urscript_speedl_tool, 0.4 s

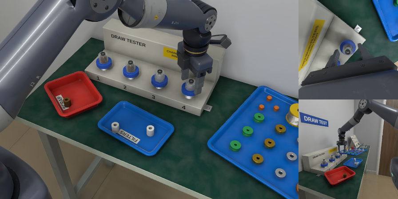R 126 639 700, 1 100 1, 45 0 -89, 61. Base. Camera 722, 0 71 70, 100 0 0

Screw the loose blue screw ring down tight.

speedl(in_tool([-0.001, 0.002, 0.041, 0.00, 0.00, 0.00]), a=5)
rq_move(114)
set_base([0.000, 0.000, 0.000])
